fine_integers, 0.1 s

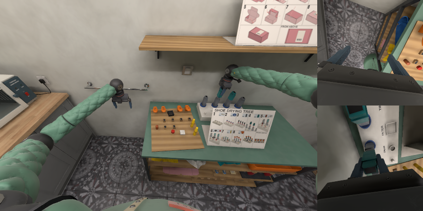R 949 -495 1043, 0 -1 -100, -100 -1 0, 36. L 760 329 1006, 0 0 -100, 6 -100 0, 110. Base. Camera 149 4 1637, 71 5 -70, 6 -100 0
94933,-49458,104255,22290,-22071,55,3614,75955,32880,100602,31397,941,-46,11000,0,0,0

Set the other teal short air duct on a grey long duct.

94988,-49536,103652,22285,-22065,-158,2791,75948,32876,100608,31387,942,-52,11000,-1,0,0
